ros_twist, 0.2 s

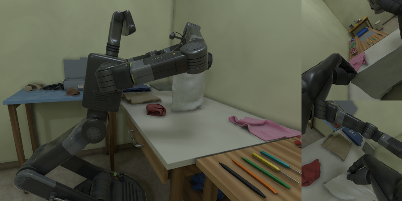R 422 76 1065, 4 1 -100, -27 96 0, 0, tips 16 40 126, 22 54 126, 6 52 127, -11 43 120, -27 49 109. L 633 136 1065, 8 -30 -95, -26 91 -31, 0, tips 14 -46 123, 22 -50 125, 4 -46 124, -13 -47 122, -28 -49 110. Base. Camera 105 -900 1139, 17 95 -26, 99 -17 4

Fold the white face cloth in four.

right_twist: {linear: {x: -0.023, y: 0.069, z: -0.066}, angular: {x: -0.01, y: 0.01, z: 0.00}}
right_gripper: {position: 0.000}
right_thumb: {thumb_x: 0.000, thumb_y: 0.000, thumb_z: 0.000}
right_index: {index_x: 0.000, index_y: 0.000, index_z: 0.000}
right_middle: {middle_x: 0.000, middle_y: 0.000, middle_z: 0.000}
right_ring: {ring_x: 0.000, ring_y: 0.000, ring_z: 0.000}
right_little: {little_x: 0.000, little_y: 0.000, little_z: 0.000}
left_twist: {linear: {x: -0.018, y: 0.069, z: -0.070}, angular: {x: 0.07, y: 0.03, z: 0.00}}
left_gripper: {position: 0.000}
left_thumb: {thumb_x: 0.000, thumb_y: 0.000, thumb_z: 0.000}
left_index: {index_x: 0.000, index_y: 0.000, index_z: 0.000}
left_middle: {middle_x: 0.000, middle_y: 0.000, middle_z: 0.000}
left_ring: {ring_x: 0.000, ring_y: 0.000, ring_z: 0.000}
left_little: {little_x: 0.000, little_y: 0.000, little_z: 0.000}
cmd_vel: {linear: {x: 0.000, y: 0.000}, angular: {z: 0.00}}
